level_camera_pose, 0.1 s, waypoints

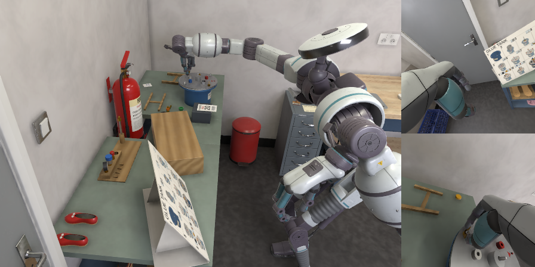R -62 829 1963, 2 100 4, 57 -4 82, 3, tips 12 41 152, 26 75 155, 9 54 91. L 262 623 580, 0 100 0, 95 0 33, 40, tips 21 -27 153, 30 -88 155, 6 -88 154. Base. Camera 1006, 2 56 83, 100 -3 0
R485707741502600504557496582003t500500500i500500500m500500500 L565656395500600500595500533040t500500500i500500500m500500500 B500500500

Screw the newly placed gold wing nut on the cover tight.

R485708740503600503562496579003t510501501i498500500m500500499 L565656395500600500594500533041
